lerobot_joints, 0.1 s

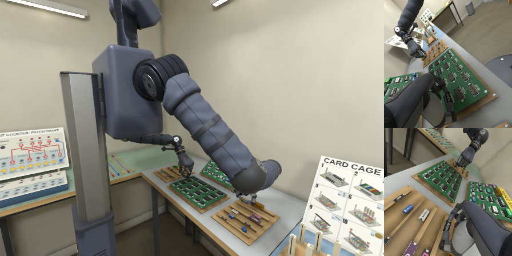R joints 23 36 -38 73 82 -69 -85, 462 -227 27, 0 0 -100, -2 100 0, 15, tips 17 25 107, 17 66 108, 6 45 63, -10 41 56, -22 41 51. L joints 11 35 -40 98 66 -63 -62, 376 128 41, 0 0 -100, -2 100 0, 15, tips 17 -26 107, 17 -66 108, 6 -45 63, -10 -42 56, -22 -41 51. Torso joints 862. Base. Camera -169 -650 506, 60 78 -18, 79 -61 0
{"right_j1.pos": 23.3, "right_j2.pos": 36.4, "right_j3.pos": -38.2, "right_j4.pos": 73.0, "right_j5.pos": 82.0, "right_j6.pos": -68.7, "right_j7.pos": -84.9, "right_grip.pos": 16, "right_thumb_x.pos": 17.2, "right_thumb_y.pos": 25.4, "right_thumb_z.pos": 107.2, "right_index_x.pos": 17.3, "right_index_y.pos": 66.3, "right_index_z.pos": 107.8, "right_middle_x.pos": 6.2, "right_middle_y.pos": 44.6, "right_middle_z.pos": 62.6, "right_ring_x.pos": -9.5, "right_ring_y.pos": 41.5, "right_ring_z.pos": 56.3, "right_little_x.pos": -21.8, "right_little_y.pos": 41.3, "right_little_z.pos": 50.9, "left_j1.pos": 10.7, "left_j2.pos": 35.4, "left_j3.pos": -39.7, "left_j4.pos": 97.8, "left_j5.pos": 66.0, "left_j6.pos": -63.0, "left_j7.pos": -61.7, "left_grip.pos": 16, "left_thumb_x.pos": 17.5, "left_thumb_y.pos": -25.6, "left_thumb_z.pos": 107.1, "left_index_x.pos": 17.3, "left_index_y.pos": -66.5, "left_index_z.pos": 108.0, "left_middle_x.pos": 6.0, "left_middle_y.pos": -44.9, "left_middle_z.pos": 63.1, "left_ring_x.pos": -9.7, "left_ring_y.pos": -42.0, "left_ring_z.pos": 56.0, "left_little_x.pos": -21.8, "left_little_y.pos": -41.1, "left_little_z.pos": 51.2, "t1.pos": 861.6, "forward.pos": 0.0, "left.pos": 0.0, "turn_left.pos": 0.0}

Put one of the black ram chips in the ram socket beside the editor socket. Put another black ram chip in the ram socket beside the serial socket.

{"right_j1.pos": 23.3, "right_j2.pos": 36.3, "right_j3.pos": -38.3, "right_j4.pos": 72.9, "right_j5.pos": 82.0, "right_j6.pos": -68.7, "right_j7.pos": -85.0, "right_grip.pos": 0, "right_thumb_x.pos": 16.8, "right_thumb_y.pos": 31.4, "right_thumb_z.pos": 104.6, "right_index_x.pos": 18.3, "right_index_y.pos": 59.7, "right_index_z.pos": 105.3, "right_middle_x.pos": 6.2, "right_middle_y.pos": 44.7, "right_middle_z.pos": 62.5, "right_ring_x.pos": -10.5, "right_ring_y.pos": 42.4, "right_ring_z.pos": 55.6, "right_little_x.pos": -21.5, "right_little_y.pos": 41.4, "right_little_z.pos": 50.7, "left_j1.pos": 11.1, "left_j2.pos": 29.7, "left_j3.pos": -43.7, "left_j4.pos": 99.4, "left_j5.pos": 58.3, "left_j6.pos": -62.6, "left_j7.pos": -54.6, "left_grip.pos": 0, "left_thumb_x.pos": 17.4, "left_thumb_y.pos": -31.7, "left_thumb_z.pos": 104.6, "left_index_x.pos": 18.6, "left_index_y.pos": -58.6, "left_index_z.pos": 104.8, "left_middle_x.pos": 6.0, "left_middle_y.pos": -45.6, "left_middle_z.pos": 62.3, "left_ring_x.pos": -10.6, "left_ring_y.pos": -43.6, "left_ring_z.pos": 55.4, "left_little_x.pos": -21.7, "left_little_y.pos": -41.9, "left_little_z.pos": 50.5, "t1.pos": 861.7, "forward.pos": 0.0, "left.pos": 0.0, "turn_left.pos": 0.0}
